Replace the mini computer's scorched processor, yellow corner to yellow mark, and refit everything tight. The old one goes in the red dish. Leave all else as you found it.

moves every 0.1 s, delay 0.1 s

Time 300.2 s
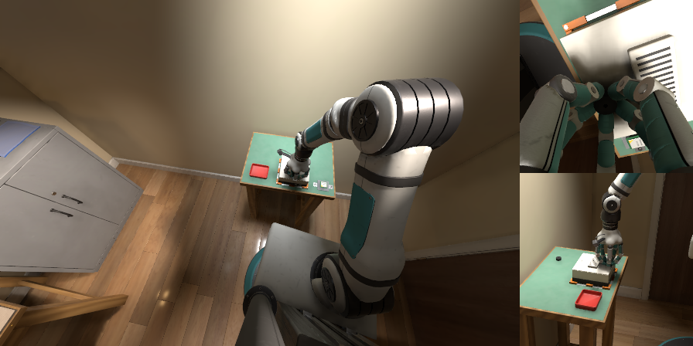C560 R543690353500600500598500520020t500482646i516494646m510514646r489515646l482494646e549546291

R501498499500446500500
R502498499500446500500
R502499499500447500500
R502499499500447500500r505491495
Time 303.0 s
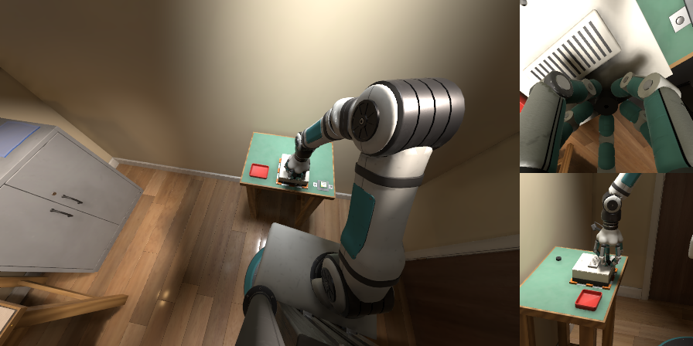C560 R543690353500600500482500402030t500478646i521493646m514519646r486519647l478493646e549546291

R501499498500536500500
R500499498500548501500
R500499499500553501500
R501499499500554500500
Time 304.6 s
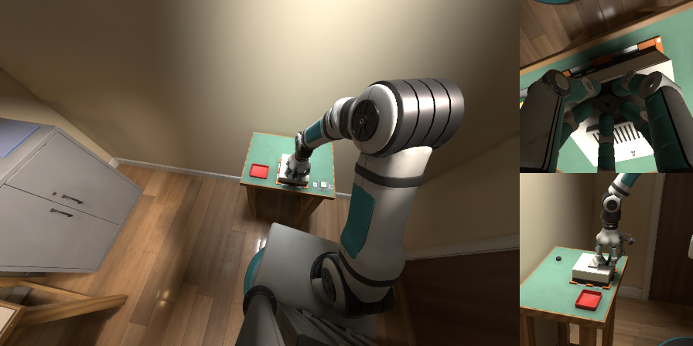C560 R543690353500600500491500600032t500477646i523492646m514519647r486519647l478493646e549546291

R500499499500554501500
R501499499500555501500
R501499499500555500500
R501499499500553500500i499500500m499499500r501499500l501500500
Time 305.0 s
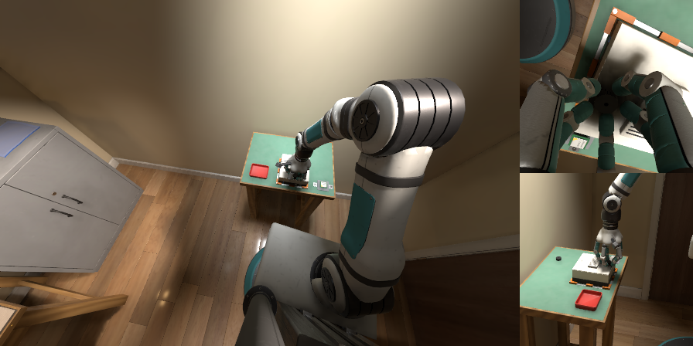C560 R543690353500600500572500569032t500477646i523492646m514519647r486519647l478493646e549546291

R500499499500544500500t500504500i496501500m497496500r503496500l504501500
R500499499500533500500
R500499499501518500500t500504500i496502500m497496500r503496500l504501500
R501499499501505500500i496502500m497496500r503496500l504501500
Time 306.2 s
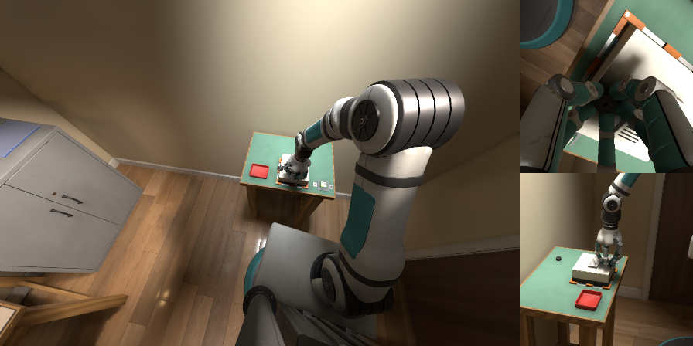C560 R543690353500600500541500591019t500481646i518495646m510514646r491514647l483494646e549546291

R501499498500446500500l510505494
R501499498500446500500
R501499498500445500500
R502499498500445500500
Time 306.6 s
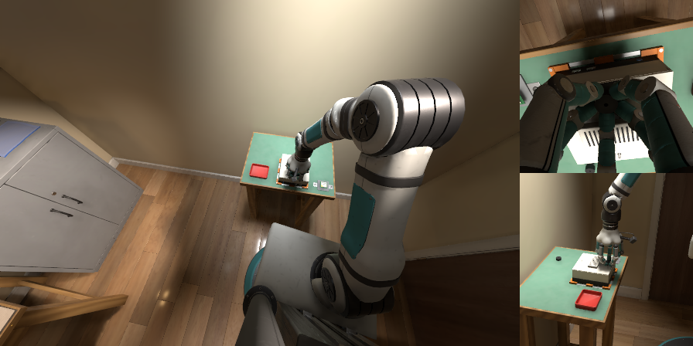C560 R543690353500600500463500593019t500481646i518495646m510514646r491514647l483494646e549546291

R502499499500446500500
R502499499500446500500
R502499499500445499500
R502499499500445499500
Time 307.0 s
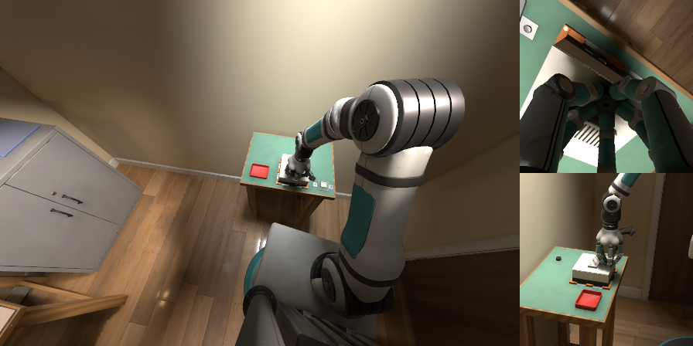C560 R543690353500600500408500538020t500481646i518495646m510514646r491514647l483495646e549546291

R502499499500446500500
R502499499500446500500
R502499499501446500500
R502499499501445500500
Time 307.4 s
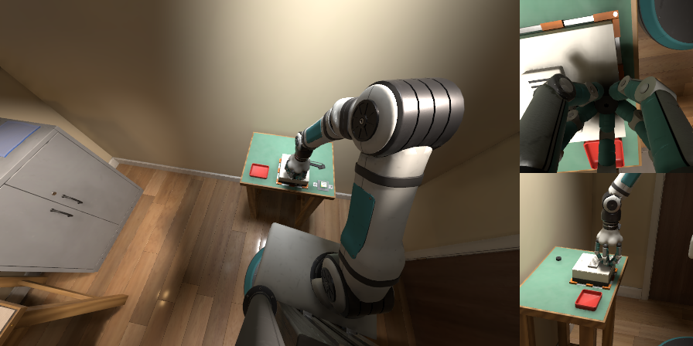C560 R543690353500600500408500460020t500482646i517495646m510514646r490515647l483495646e549546291

R502499499500445500500
R502499500500447500500
R501499500500456500500
R501498500501467500500
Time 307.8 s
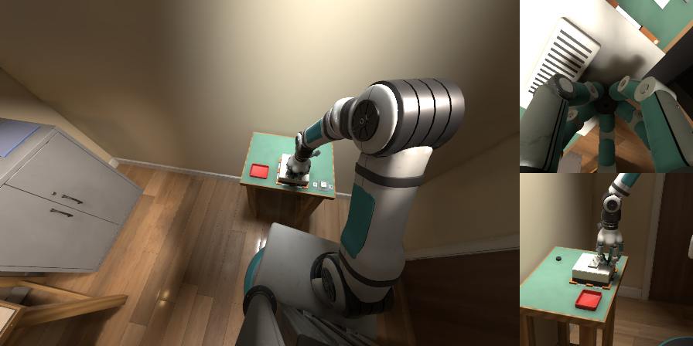C560 R543690352500600500462499407020t500482646i517495646m510514646r490515647l483495646e549546291

R502498500501482500500i488501494m494489494r507488493
R502497500
R501496500500499500500
R501495500
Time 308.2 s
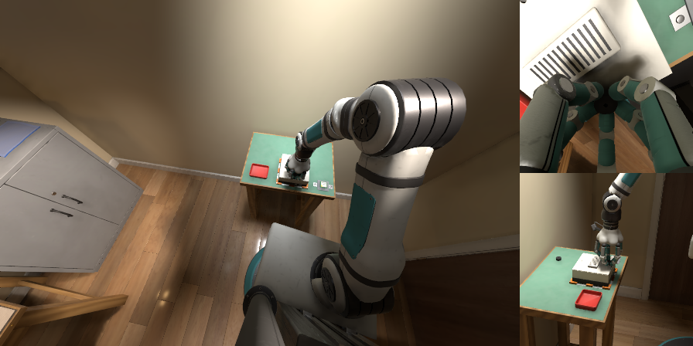C560 R543690352500600500484500401020t500481646i517495646m510514646r490514647l483495646e549546291

hold
Rt500506497i490501495m495492495r505490494l509503495
Rt500505498i492500496m496494496r504492495l507503496
hold
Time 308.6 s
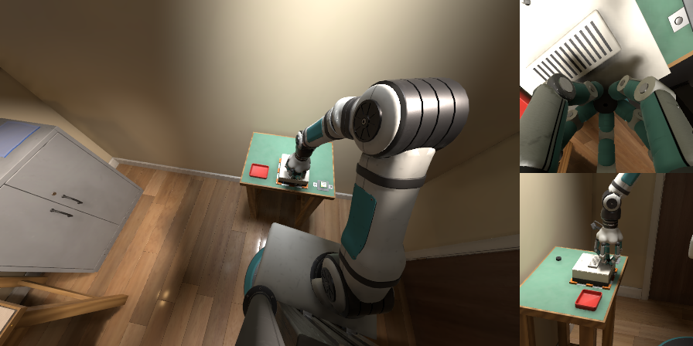C560 R543689353500600500485500401019t500481646i517494646m510513646r490514646l483494646e549545291

R501498498r504493496
R501495498
R501491500
R507488506500504500500
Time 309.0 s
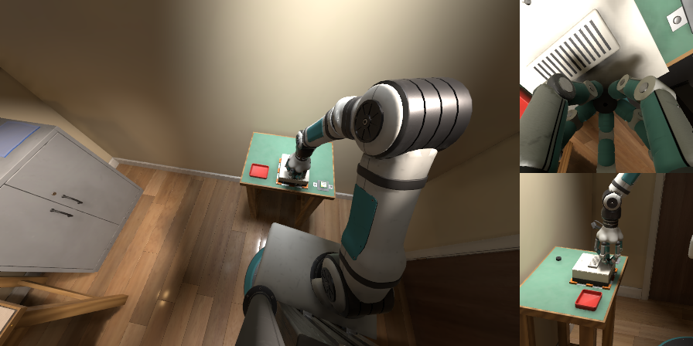C560 R543688352500600500484500401020t500480646i517493646m510513646r490514646l482494646e549545290

R514488513500510500500
R523493521500523500500
R529499528501536500500
R532504531500546500500t500507497i491502495l508503496
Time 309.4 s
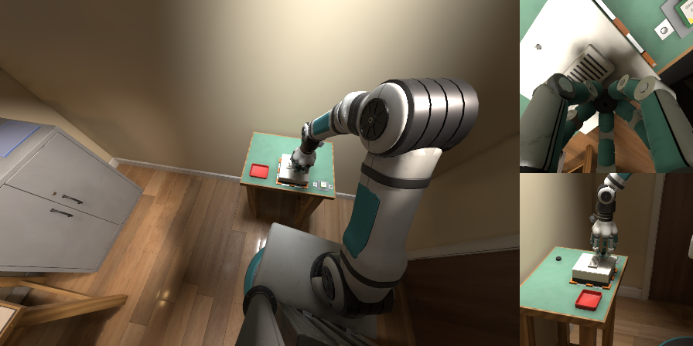C560 R550684360500600500461500408020t500480646i517493646m510513646r490514646l482494646e552545291

R533506532500551500500i490502495m495493496r504492496l509503496
R534507532500553499500t500508496i488502494m494492495r505491495l510504495
R534507532500554499500t500509496i488502494r506490494l511504495
R533506533501554500500l512504494
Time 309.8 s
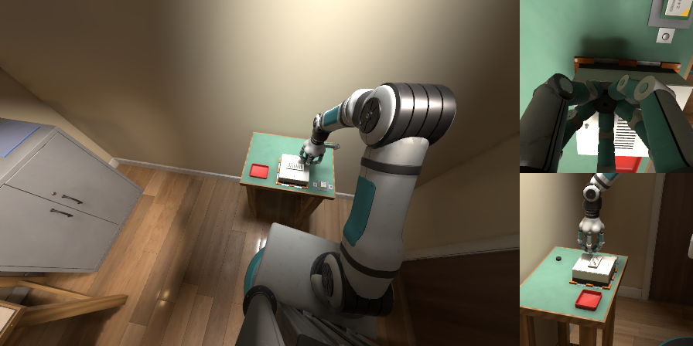C560 R564687374500600499409500459019t500480646i517494646m510513646r490514646l482493646e558553300

R533506533501554500500
R534507533500554499500
R534507532500553499500
R533509532501553500500
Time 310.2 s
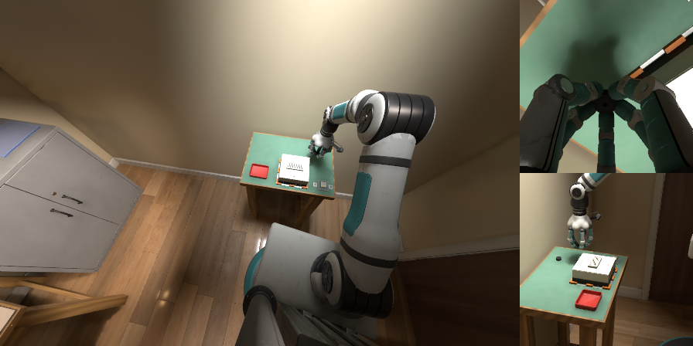C560 R578691388500600499407500536019t500481647i517494646m510513646r490514646l483493646e564563309

R533511531501553500500
R530517529501549500500
R526521525501542500500
R518523517501527500500
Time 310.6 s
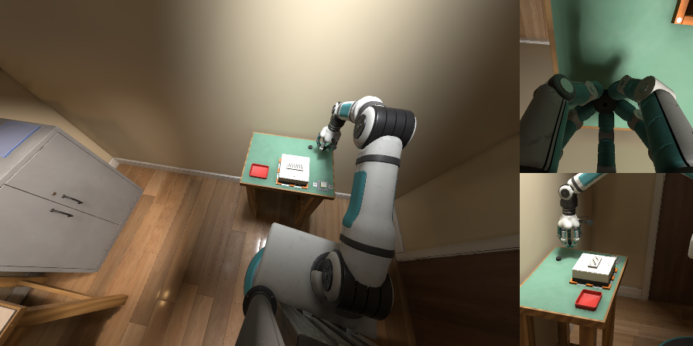C560 R591697402500600500456500590019t500481647i517494646m510513646r490514646l483493646e571578317

R510521508501513499500
R504513502500505499500t500507496i490501495m495494496r504491495l510504495
Ri492501496m496496497r502493496l508504495
R500499499501500500500
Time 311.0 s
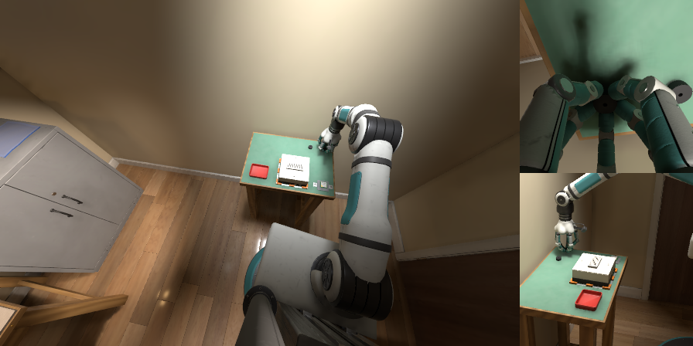C560 R595704405500600500473500596019t500481647i517494646m510513646r490514646l483493646e574588321

Rt500506497
Rm497495497r503492496
hold
R500500499
R500502499
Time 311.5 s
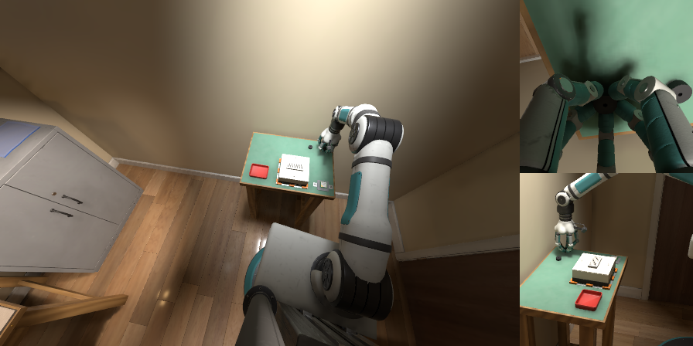C560 R595705406500600500473500596020t500481646i517494646m510514646r490514646l482494646e574588321

R500503499
R500504498
R500503498
R500503498
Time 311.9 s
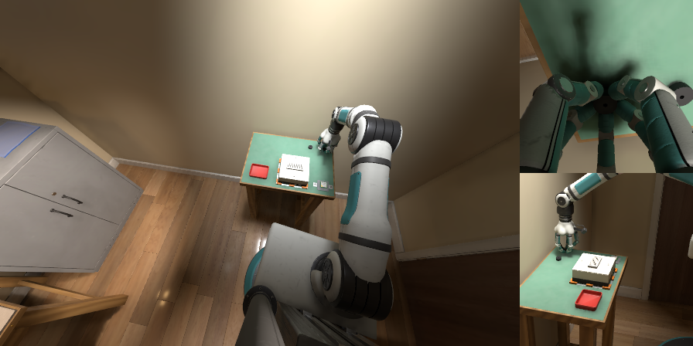C560 R595706406500600500473500596020t500481646i517494646m510514646r490514646l482494646e574589321

R501501499
R501500499
hold
hold
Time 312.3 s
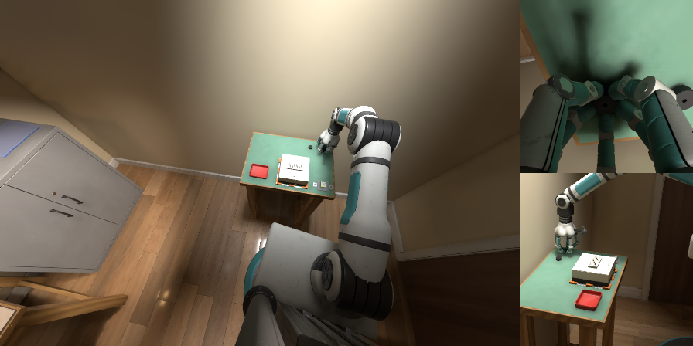C560 R595707405500600500473500596020t500481646i517494646m510514646r490514646l482494646e574590321

Rt500504498i496500498m498497499r502496498l505502498
Rt500501500i499500500m500499500r500499500l501500500
Rt500499500i501500500m500501500r500501500l499500500
Rm500501500r499501500
Rt500499499i501499499m501501499l499500499
Rt500499500i501499500r499501500
Rt500495500i505498500m503504500r497503500l495499500
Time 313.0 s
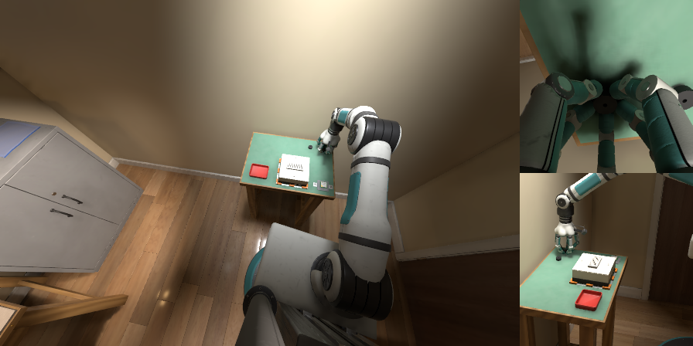C560 R595707405500600500473500596023t500479646i519494646m511515646r489516646l481493646e574590321

Rt500494500i506498500m504506500r496505500l494498500
Rt500496500m504505501l495499501
Rr498504500
Ri502500501m502502501
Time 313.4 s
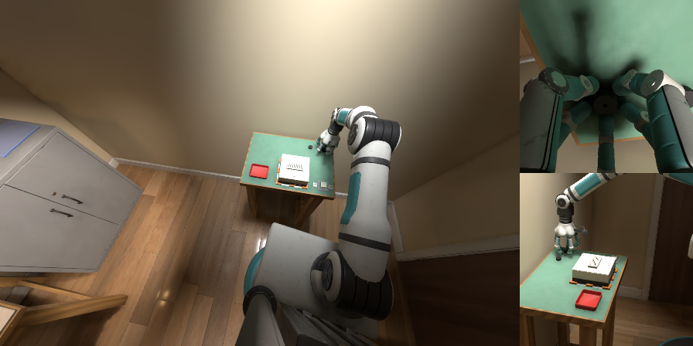C560 R595707405500600500473500596035t500474646i524492646m514520646r485520646l475492646e574590321

hold
hold
R500491499t500496500i503499500m502503500r498503500l497499500
R499483498500499500500t500493500i506498500m504506500r495506500l493498500
R493476493500496500500t500490500i509497500m506508500r494508500l490497500
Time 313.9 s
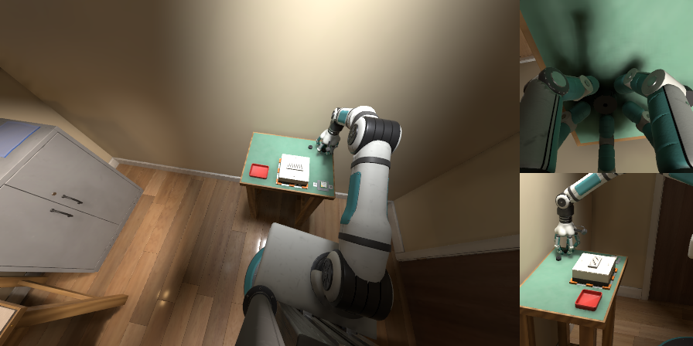C560 R595706405500600500473500596038t500473646i526492647m516522647r485522646l474492647e574589321

R485474486500492501500t500489500i511496500m507509500r493509500l489496500
R475475478500484501500t500489500i512496500m507510500r493509500l489496500
R467478471500476500500t500489500i512496500m507510500r493510500l489496500
R462481468500472500500t500489500i512496500m507510500r493510500l489496500
